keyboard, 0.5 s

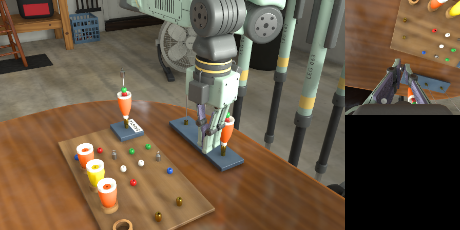R 71 363 539, -1 100 0, -73 0 69, 9. Base. Camera 1258, 0 49 87, 100 -1 0

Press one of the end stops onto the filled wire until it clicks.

> d22 r46 w44 q20 x9
